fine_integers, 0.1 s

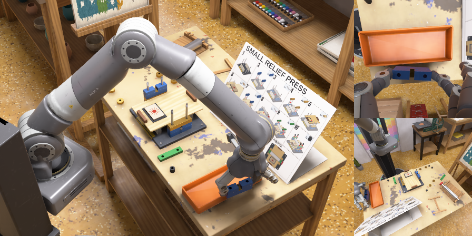R 403 -450 82, 7 12 -99, 87 -49 1, 84, tips 0 -57 176, 30 111 167, 0 50 178, -30 109 170. Base. Camera -462 -835 1305, 57 41 -71, 58 -81 0
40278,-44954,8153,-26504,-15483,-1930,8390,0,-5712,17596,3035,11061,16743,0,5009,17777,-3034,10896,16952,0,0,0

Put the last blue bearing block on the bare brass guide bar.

41700,-41437,10673,-28682,-11341,-2052,6892,0,-3925,17491,3034,10270,17238,0,2468,17397,-3034,10562,17141,-14,2,2
